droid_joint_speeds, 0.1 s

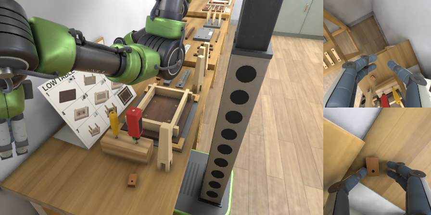R joints -9 14 47 31 -29 122, 550 -134 780, 5 -12 -99, -75 -66 5, 44, tips 0 -31 145, 12 30 146, -12 30 147. L joints 73 9 110 48 -110 91, 298 626 1116, 16 20 -97, 85 -53 3, 24, tips 0 32 145, 12 -8 146, -12 -8 146. Torso joints 816. Base. Camera -54 781 1413, 26 -75 -61, -94 -33 0

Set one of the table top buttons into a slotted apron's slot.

[0.00, 0.00, 0.00, 0.00, 0.00, 0.00, 0.65, 0.000, 0.000, 0.000, 0.000, 0.000, 0.000, 0.000, 0.000, 0.000, 0.00, 0.00, 0.00, 0.00, 0.00, 0.00, 0.82, 0.000, 0.000, 0.000, 0.000, 0.000, 0.000, 0.000, 0.000, 0.000, 0.000, 0.000, 0.000, 0.00]
